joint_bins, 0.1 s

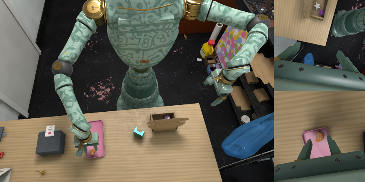R joints 68 38 -79 60 90 -73 42, 600 -336 59, 24 1 -97, 3 -100 0, 45. L joints 98 61 -92 107 131 -101 -14, 441 278 265, 0 -18 -98, -100 0 0, 110. Torso joints 421. Base. Camera 835 -124 1046, -49 6 -87, 11 99 0

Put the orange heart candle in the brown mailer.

125 125 128 123 126 132 124 98 128 128 128 128 128 128 128 255 128 128 128 128
